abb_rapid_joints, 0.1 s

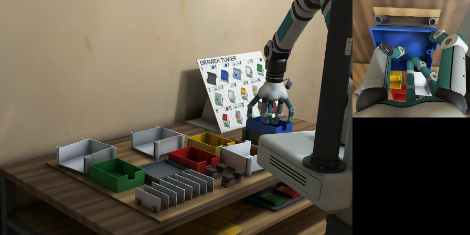R joints 11 38 93 -1 46 -162, 638 -119 912, 4 -2 -100, -88 48 -4, 14, tips 0 -29 147, 65 -18 148, 6 4 145, -7 5 146, -65 -18 148. Torso joints 685. Base. Camera -932 890 1447, 89 -37 -28, -37 -93 5
MoveAbsJ [11.4,38.4,93.2,-1.0,45.9,-162.3], vmax, fine, tool0;
g_MoveTo 13.7;
Set_thumb [0.0,-28.9,146.6];
Set_index [64.9,-18.0,147.7];
Set_middle [6.1,4.1,145.4];
Set_ring [-6.6,4.9,145.5];
Set_little [-64.9,-18.2,147.6];
Set_torso [685.0];
Set_base [0.0,0.0,0.0];

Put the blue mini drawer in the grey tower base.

MoveAbsJ [11.3,38.9,93.3,-1.0,45.3,-162.3], vmax, fine, tool0;
g_MoveTo 0.0;
Set_thumb [0.0,-28.8,146.6];
Set_index [86.7,-20.0,142.7];
Set_middle [2.8,3.4,144.2];
Set_ring [-3.0,3.9,144.1];
Set_little [-86.4,-19.7,142.6];
Set_base [-0.1,-0.2,0.0];
